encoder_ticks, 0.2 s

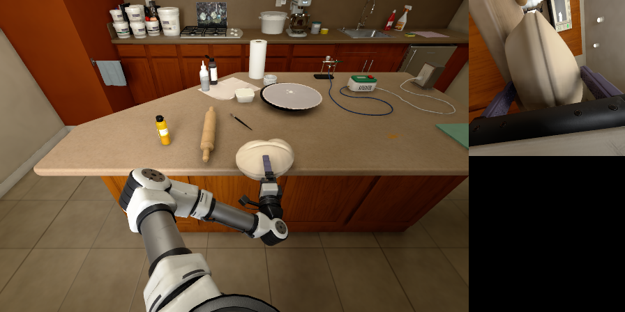R joints -38 86 129 125 31 -99 -28, 763 -106 957, 99 3 13, -13 0 99, 110. Torso joints 681. Base. Head 0 42. Camera 254 0 1479, 74 0 -67, 0 -100 0
1617,3028,3514,3465,2403,916,1730,110,681,0,0,2048,2048,2525

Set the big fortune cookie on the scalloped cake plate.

1611,3025,3505,3464,2399,928,1737,110,680,0,0,2048,2048,2525
